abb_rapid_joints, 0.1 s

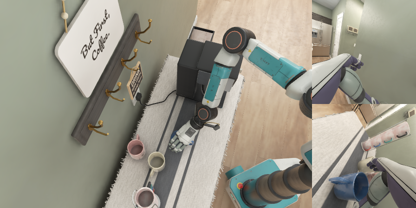R joints 71 82 -120 113 -5 -26 59, 389 -392 104, 21 -32 -93, 84 55 0, 93, tips 16 -24 116, 21 116 111, 4 119 114, -13 120 111, -29 114 89. L joints 64 23 -40 130 21 -96 103, 513 -1 591, 52 -67 -53, -85 -47 -23, 93, tips 15 10 122, 21 -103 119, 4 -105 123, -13 -106 119, -28 -101 98. Torso joints 542. Camera 598 -84 1292, -13 -41 -90, -91 42 -5
T_ROB_R: MoveAbsJ [70.7,81.8,-120.0,113.1,-5.0,-26.0,59.5], vmax, fine, tool0;
T_ROB_R: g_MoveTo 93.1;
T_ROB_R: Set_thumb [15.6,-23.8,115.9];
T_ROB_R: Set_index [21.1,116.4,110.9];
T_ROB_R: Set_middle [4.1,119.2,113.6];
T_ROB_R: Set_ring [-12.6,119.8,110.7];
T_ROB_R: Set_little [-28.8,113.7,89.0];
T_ROB_L: MoveAbsJ [64.1,23.0,-39.9,130.4,21.3,-96.4,103.4], vmax, fine, tool0;
T_ROB_L: g_MoveTo 93.1;
T_ROB_L: Set_thumb [15.0,9.7,122.0];
T_ROB_L: Set_index [21.3,-103.4,119.1];
T_ROB_L: Set_middle [4.0,-104.9,122.9];
T_ROB_L: Set_ring [-12.6,-105.6,119.4];
T_ROB_L: Set_little [-28.4,-101.5,98.4];
Set_torso [542.0];

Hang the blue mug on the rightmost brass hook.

T_ROB_R: MoveAbsJ [66.3,79.0,-118.1,108.4,-11.4,-24.5,66.2], vmax, fine, tool0;
T_ROB_R: Set_thumb [14.6,-26.8,113.9];
T_ROB_R: Set_index [22.1,116.4,110.9];
T_ROB_R: Set_middle [4.1,119.2,114.6];
T_ROB_R: Set_ring [-12.6,118.4,111.5];
T_ROB_R: Set_little [-28.6,113.1,89.5];
